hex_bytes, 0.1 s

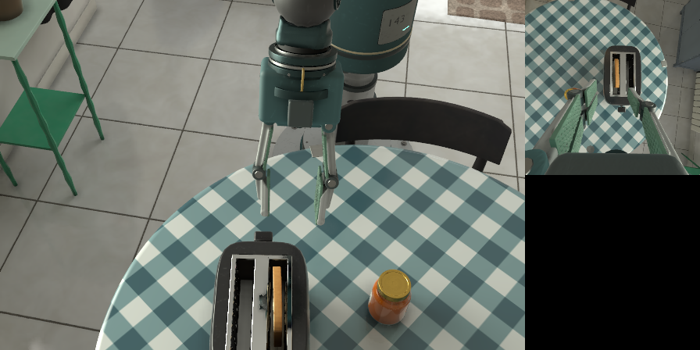R 32 720 512, -5 92 -40, -100 -4 4, 68. Camera 1081, -1 79 61, 100 2 0

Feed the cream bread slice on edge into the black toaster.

7F87FC7FA80080080095B
